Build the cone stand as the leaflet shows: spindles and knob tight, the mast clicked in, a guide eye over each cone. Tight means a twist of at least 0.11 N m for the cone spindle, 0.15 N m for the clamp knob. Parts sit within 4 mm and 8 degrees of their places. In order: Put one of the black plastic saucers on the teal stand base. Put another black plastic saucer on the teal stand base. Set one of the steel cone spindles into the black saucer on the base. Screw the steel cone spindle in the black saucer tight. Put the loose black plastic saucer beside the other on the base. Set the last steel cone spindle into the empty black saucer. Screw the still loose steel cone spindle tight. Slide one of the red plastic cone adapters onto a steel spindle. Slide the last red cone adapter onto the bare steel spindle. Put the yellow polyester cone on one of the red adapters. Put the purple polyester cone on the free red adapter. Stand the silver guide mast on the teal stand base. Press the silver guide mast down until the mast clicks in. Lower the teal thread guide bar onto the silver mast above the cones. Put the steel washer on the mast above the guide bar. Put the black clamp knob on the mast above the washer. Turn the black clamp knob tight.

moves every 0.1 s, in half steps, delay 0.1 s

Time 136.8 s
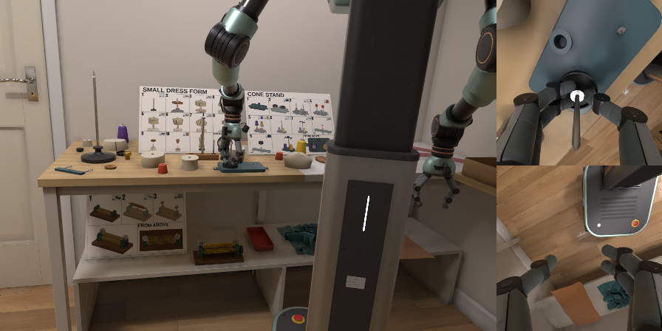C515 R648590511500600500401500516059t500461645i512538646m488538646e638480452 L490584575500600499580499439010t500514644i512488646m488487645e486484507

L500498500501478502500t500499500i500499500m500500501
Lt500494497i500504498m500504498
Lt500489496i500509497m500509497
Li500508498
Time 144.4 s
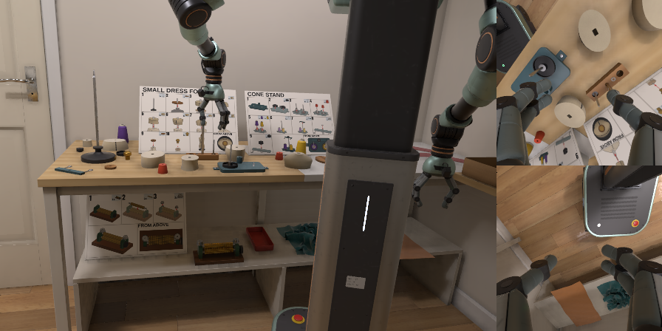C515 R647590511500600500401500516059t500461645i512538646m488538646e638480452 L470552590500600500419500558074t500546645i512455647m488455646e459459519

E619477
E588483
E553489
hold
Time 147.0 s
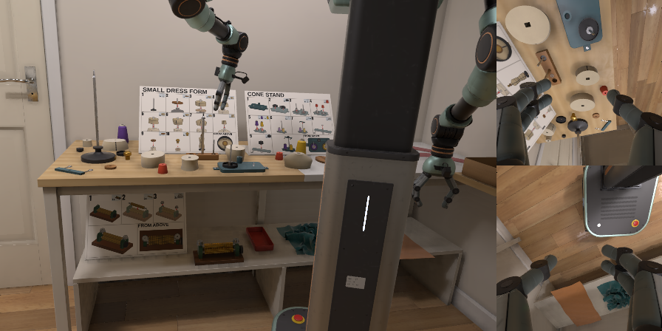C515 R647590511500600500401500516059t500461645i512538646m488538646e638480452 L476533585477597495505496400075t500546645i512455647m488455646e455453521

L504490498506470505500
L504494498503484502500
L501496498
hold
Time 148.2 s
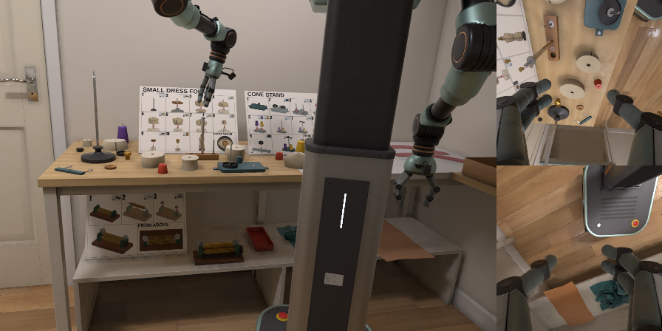C515 R628590515500600500401500515059t500461645i512538646m488538646e619480456 L456532588475597495526501403075t500546645i512455647m488455646e435452524

B500564503
L501500498 B500564503
B501564503
B501562503
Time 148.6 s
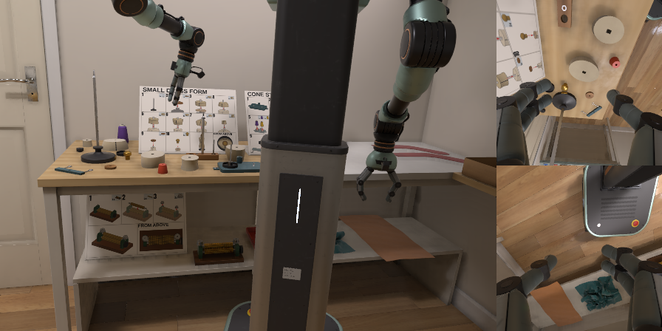C515 R599590520500600500401500514059t500461645i512538646m488538646e591480461 L427532591475597495527501404075t500546645i512455647m488455646e407453527

B501554502
B500548502
B500540502
B500529501
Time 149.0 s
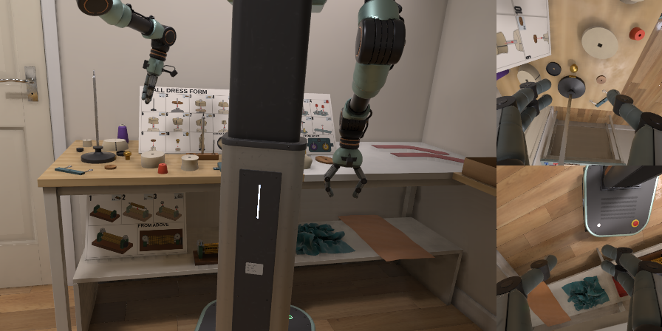C515 R578590524500600500401500514059t500461645i512538646m488538646e570480465 L405532594475597494527501404075t500546645i512455647m488455646e385453529

B500516500
hold
hold
hold
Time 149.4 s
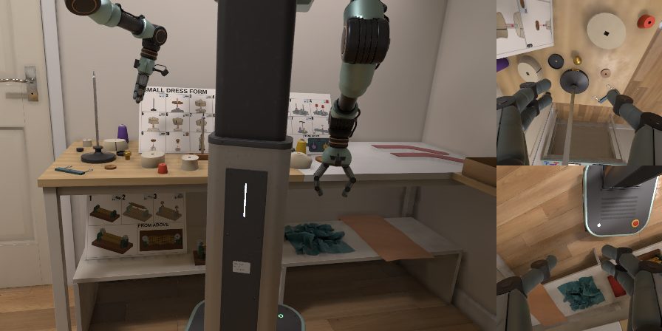C515 R574590524500600500401500514059t500461645i512538646m488538646e567480465 L401532594475597494527501404075t500546645i512455647m488455646e381453530

hold
hold
hold
hold
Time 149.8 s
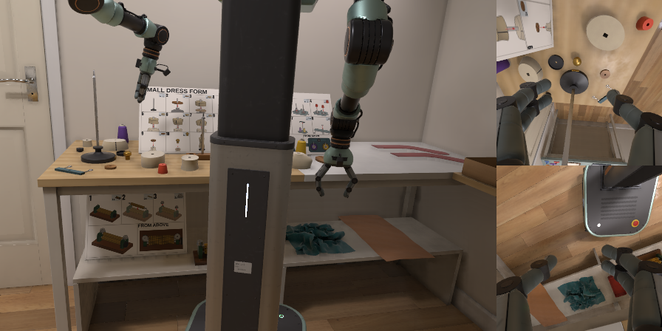C515 R574590524500600500401500514059t500461645i512538646m488538646e566480465 L401532594475597494527501404075t500546645i512455647m488455646e381453530

hold
hold
hold
L495510504503492500500
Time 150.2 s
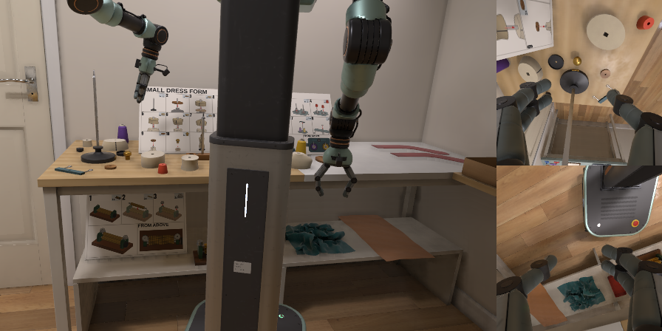C515 R574590524500600500401500514059t500461645i512538646m488538646e566480465 L402532594475597494527501404075t500546645i512455647m488455646e381453530

L488524509505480496500
L479540517509464494500
L470556522513452493500
L464572528514440491500
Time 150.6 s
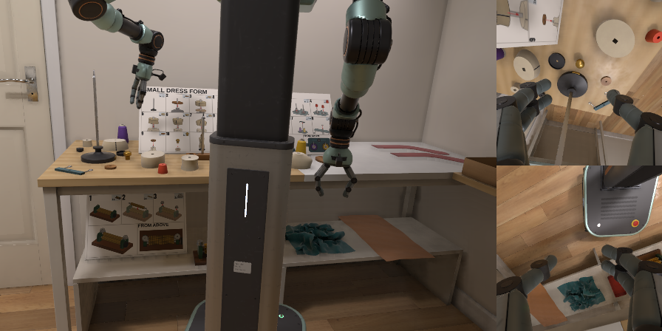C515 R574590524500600500401500514059t500461645i512538646m488538646e566480465 L397541598480598495550506414075t500546645i512455647m488455646e385459529

L460582532516430489500
L459586534516428489500
L458582531513430490500
L462574529510436490500
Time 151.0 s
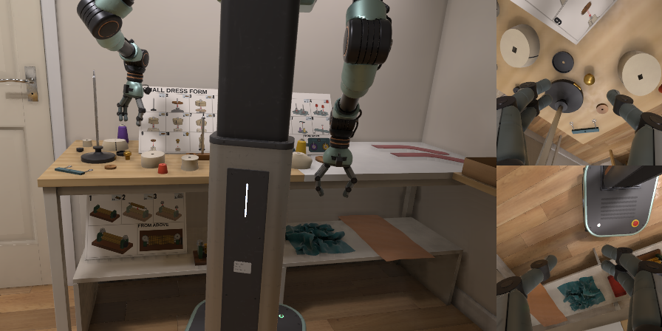C515 R574590524500600500401500514059t500461645i512538646m488538646e566480465 L388559605491600497587506452075t500546645i512455647m488455646e395472533

L467568527509440492500
L473554522506452492500
L478542516505462494500
L484526511502474497500
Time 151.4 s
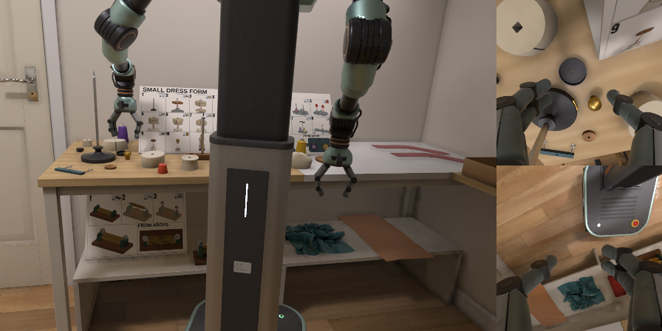C515 R574590524500600500401500514059t500461645i512538646m488538646e566480465 L382572610499600499599501488075t500546645i512455647m488455646e402477542

L494516505501484498500
L499506502
L500500500502498501500
hold
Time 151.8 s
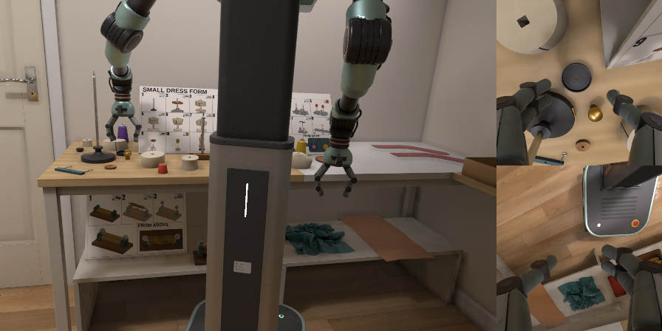C515 R574590524500600500401500514059t500461645i512538646m488538646e566480465 L381575611500600500600500495075t500546645i512455647m488455646e403478545

hold
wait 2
L501504498
L500514500
L499524502
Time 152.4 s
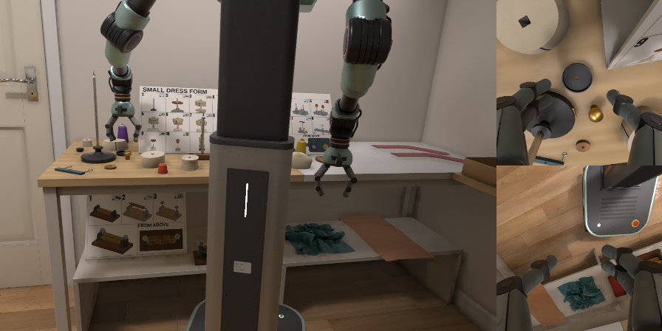C515 R574590524500600500401500514059t500461645i512538646m488538646e566480465 L380576611500600500600500496075t500546645i512455647m488455646e404478546

L496534502
L499538502
L502538501502502501500
L500530500
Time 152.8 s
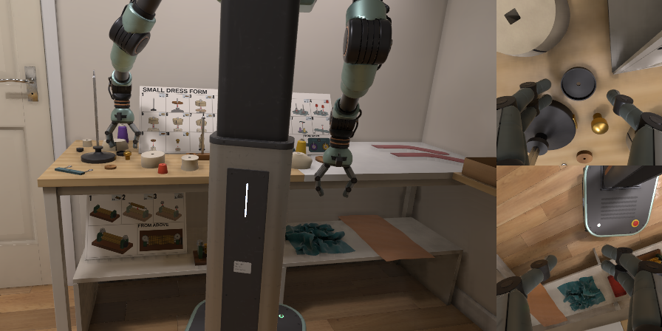C515 R574590524500600500401500514059t500461645i512538646m488538646e566480465 L380583611500600500600500495075t500546645i512455647m488455646e410480554

L501520498
L501512498
L502506497
hold
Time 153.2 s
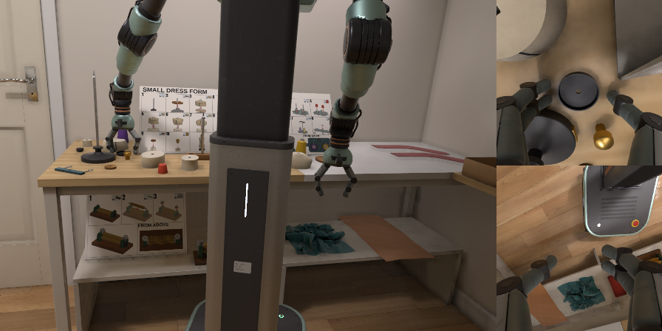C515 R574590524500600500401500514059t500461645i512538646m488538646e566480465 L380588611500600500600500495075t500546645i512455646m488455646e412480558

hold
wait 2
Lt500496500i500504500m500505500
Lt500495500i500505500
Lt500495500m500505500
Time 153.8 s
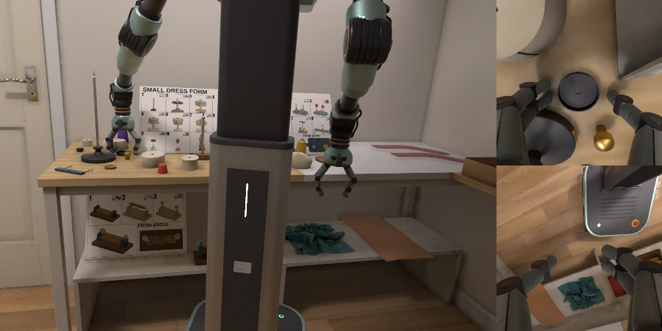C515 R574590524500600500401500514059t500461645i512538646m488538646e566480465 L380588611499600500600501495072t500545645i512455646m488456646e412480558

Lt500495500i500505500m500505500
Lt500495500i500505500m500505500
Lt500495500i500505500m500505500
Lt500495500i500505500m500505500
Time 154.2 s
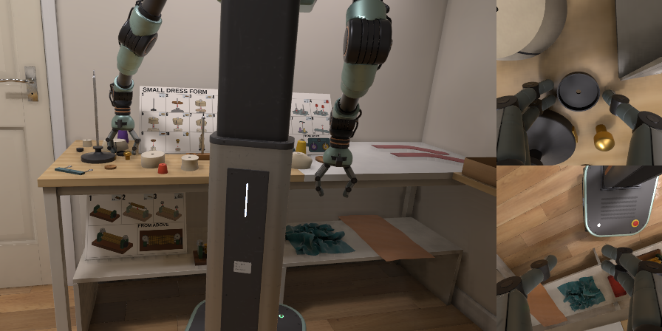C515 R574590524500600500401500514059t500461645i512538646m488538646e566480465 L380588611499600500600501495061t500539645i512460646m488461646e412480558

Lt500495500i500505500m500505500
Lt500495500i500505500m500505500
Lt500495500i500505500m500505500
Lt500501500i500505500m500499500
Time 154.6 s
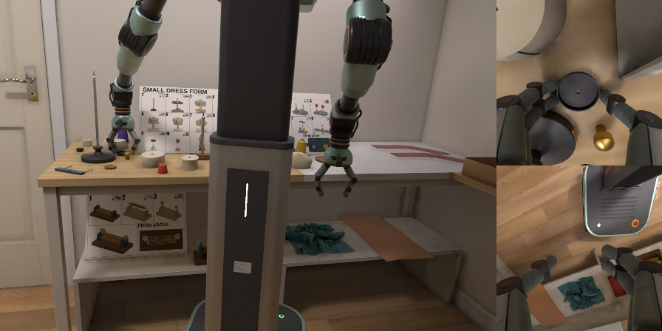C515 R574590524500600500401500514059t500461645i512538646m488538646e566480465 L380588611500600500600500495053t500535646i512465646m488465646e412480558

Lt500499500i500501500m500501500
Lt500494499i500503500m500504500
Lt500489498i500505499m500507499
Lt500487498i500507499m500509499
Li500508499
Li500509499m500510499
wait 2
L500498500
L500496500
L503492500
L501486498
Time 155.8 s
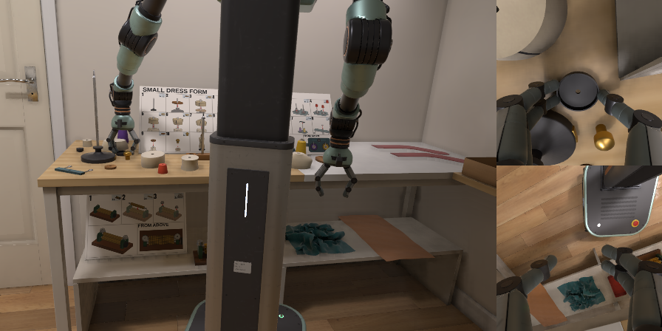C515 R574590524500600500401500514059t500461645i512538646m488538646e566480465 L380588611500600500600500495050t500533646i512466647m488466647e412480557

L501480498
L501476498
L505468496
L514460495
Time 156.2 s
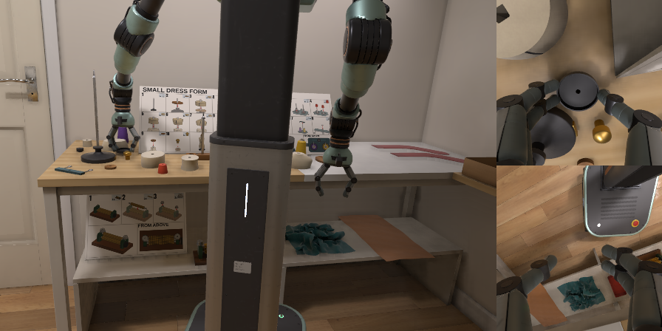C515 R574590524500600500401500514059t500461645i512538646m488538646e566480465 L380584611500600500600500495050t500533646i512466647m488466647e408480551

L527460491
L539460485
L552458482
L563456477
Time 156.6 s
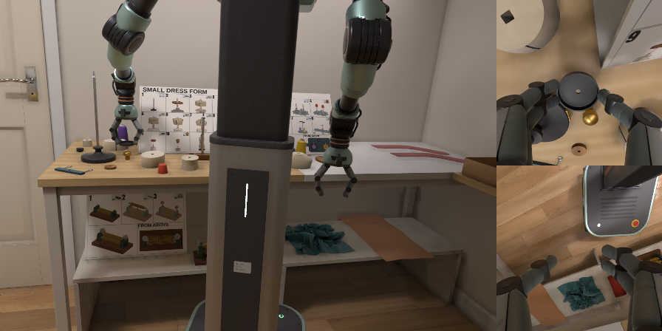C515 R574590524500600500401500514059t500461645i512538646m488538646e566480465 L386575609499600500600501495050t500533646i512466647m488466647e403479539

L569452475
L573450473
L569454475
L559460479
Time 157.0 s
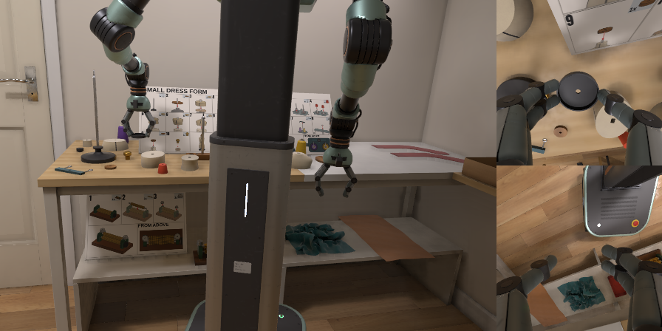C515 R574590524500600500401500514059t500461645i512538646m488538646e566480465 L401565603499600501600501495050t500533646i512466647m488466647e400477529

L544470486
L530480490
L514490495
L506496499
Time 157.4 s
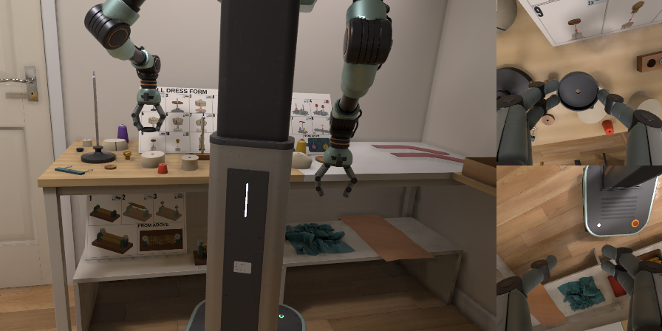C515 R574590524500600500401500514059t500461645i512538646m488538646e566480465 L409560600499600500600501495050t500533646i512466647m488466647e399476526

hold
hold
hold
B500494500
B500483500
